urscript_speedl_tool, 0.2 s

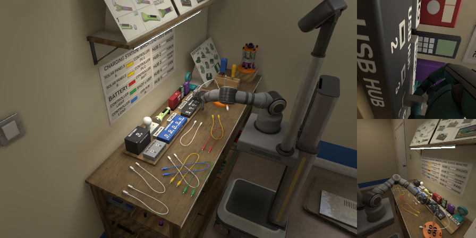R 148 946 1536, 33 63 70, -82 -17 54, 0, tips 10 33 91, 16 50 93, 5 38 52. Base. Camera 1002, 0 60 80, 100 0 0

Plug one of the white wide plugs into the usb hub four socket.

speedl(in_tool([0.010, -0.008, 0.007, 0.00, 0.00, 0.00]), a=5)
rq_move(255)
set_thumb([-0.026, -0.078, 0.068])
set_index([-0.021, 0.082, 0.082])
set_middle([0.000, 0.000, 0.000])
set_base([0.000, 0.000, 0.00])
